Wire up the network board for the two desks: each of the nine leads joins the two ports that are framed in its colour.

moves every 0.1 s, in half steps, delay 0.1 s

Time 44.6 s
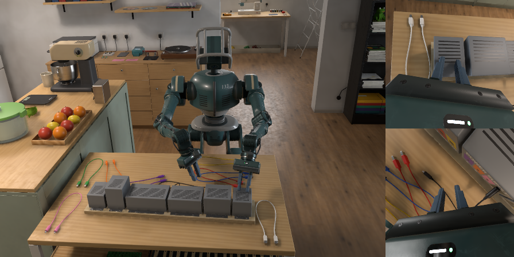C526 R501737596533594488447507415025e454703670 L546734560479577440406500533025e582699663

R555516522483432485500
R545514518485442487500
R531510513490460490500
R518508505494476492500
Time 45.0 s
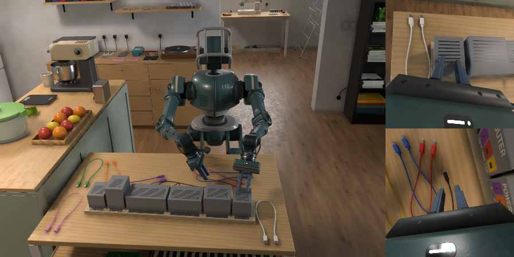C526 R510739600545589495487501401025e456707671 L546734560479577440406500533025e582699663

R510506500
R504506498500496500500
hold
R498504496502500500500
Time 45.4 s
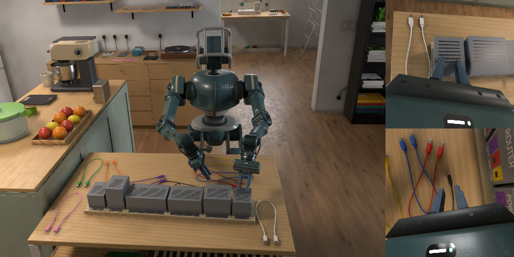C526 R512739601547588496493499400025e456707671 L546734560479577440406500533025e582699663

hold
R500504496
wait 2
R500506494
R500508494
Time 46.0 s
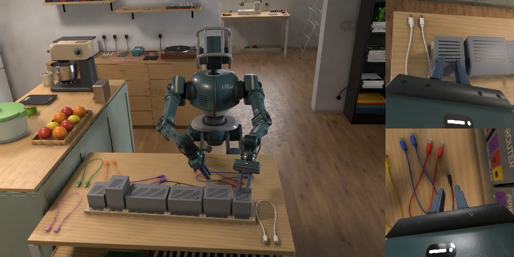C526 R512739601547588496493500400025e457707671 L546734560479577440406500533025e582699663

hold
hold
hold
R506514494500498500500
R512526494
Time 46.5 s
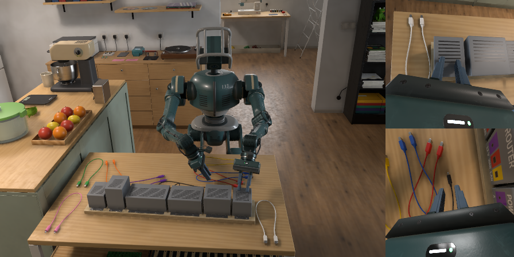C526 R512740601547588496493500400025e457707671 L546734560479577440406500533025e582699663

R522544495500496500500
R528558495
R530560495
R526550495
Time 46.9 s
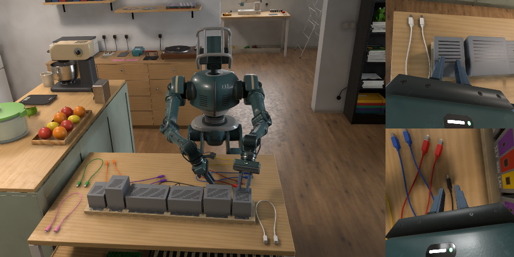C526 R518750600547588497495500400025e463709671 L546734560479577440406500533025e582699663

R518536495
R510524496
R504514498
R502512498
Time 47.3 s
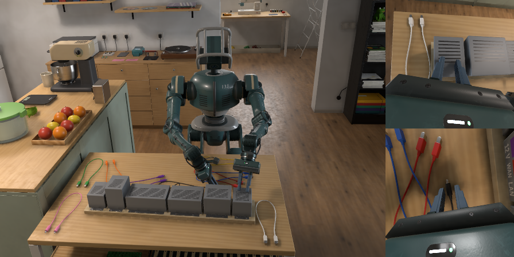C526 R520754600547588497495499400025e465710671 L546734560479577440406500533025e582699663

hold
R502512498502498500476
hold
hold
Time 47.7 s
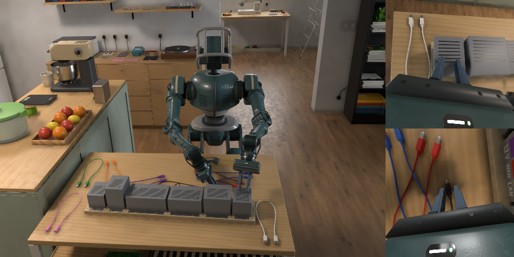C526 R520754599547588496495498400013e466710671 L546734560479577440406500533025e582699663

R502512502504500500500
hold
hold
R500504500
R498496500
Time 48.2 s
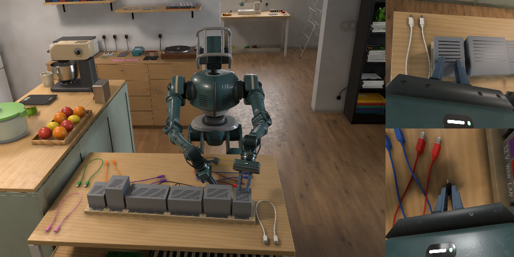C526 R520754600547588497495499400012e466710671 L546734560479577440406500533025e582699663

R492478498e486488497
R488458497e478482495
R482448497502504500500
R476446495502510502500
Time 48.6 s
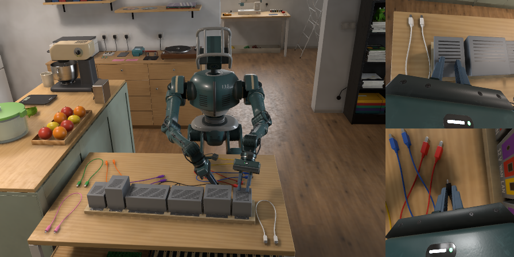C526 R518746600547588497494500400012e462707670 L546734560479577440406500533025e582699663

R460454494504524506500
R446468492506540510500
R427484489508558512500
R415494488508572512500
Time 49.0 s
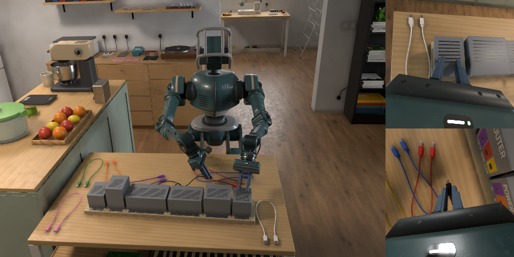C526 R506738599539591487466501406012e452707671 L546734560479577440406500533025e582699663

R409500488506580512500
R409500488504582510500
R409500486500584506500
R409500486496584502500
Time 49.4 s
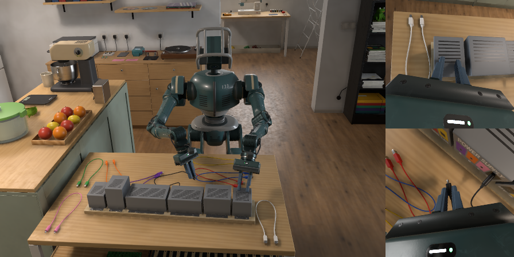C526 R487737597521593470419499442012e441710676 L546734560479577440406500533025e582699663

R407500488492584500500
R409502488490580498500
R423508483488568497500
R437518477490554496500
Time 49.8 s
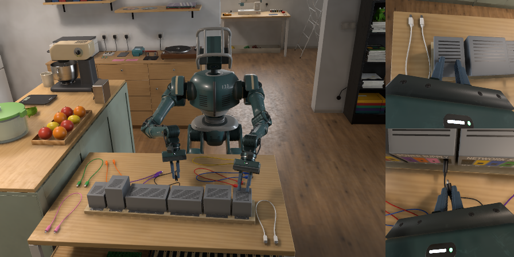C526 R469736595501590456400499495012e433713681 L546734560479577440406500533025e582699663

R459530474494536498500e496504506
R477534473496520498500
R489528478498508500500
R497520486
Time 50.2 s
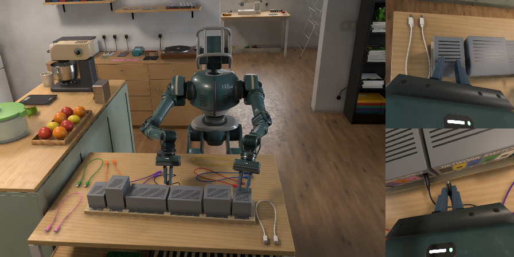C526 R463741590494588453401500513012e433714681 L546734560479577440406500533025e582699663

R500512490
hold
hold
hold
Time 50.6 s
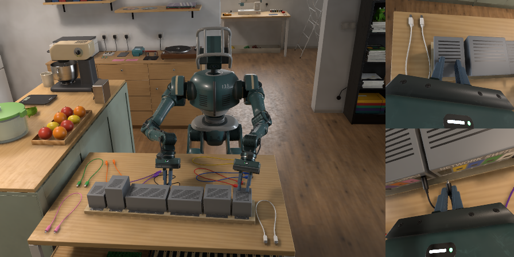C526 R462742589494588453401500513012e434714681 L546734560479577440406500533025e582699663

hold
R501504486 L502546500
R501502478502498500500 L502552498
R499502476 L502558498
R499506478 L502562498
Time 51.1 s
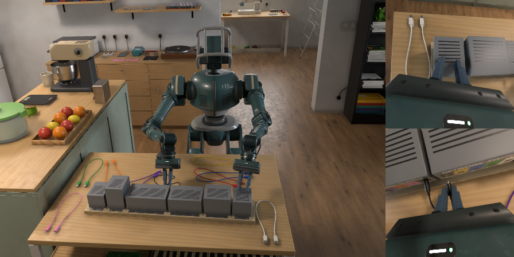C526 R463741587494588453401500512012e436713679 L546734560479577439406500533025e581699663

R497508478 L502564498
R497508476
R497508476
R495508470
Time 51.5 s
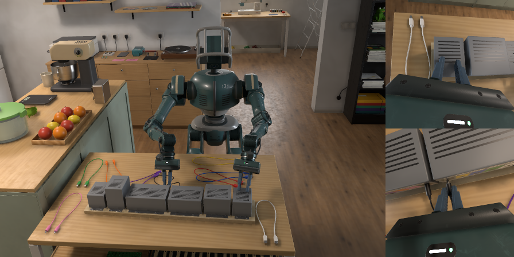C526 R462741585494589455401500512012e439711678 L546734560479576439406500533025e581699663

R495508468
hold
L502564500
hold
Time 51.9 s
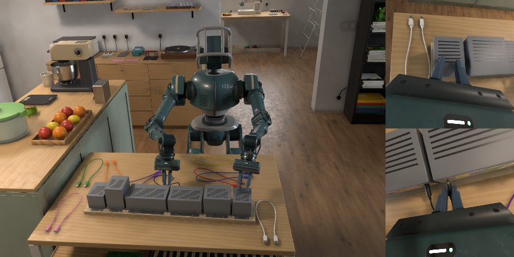C526 R462742584494590456401500512012e440710677 L546734560479576438406500533025e581700663

hold
R497504486
R498504496496498498500
R498504500
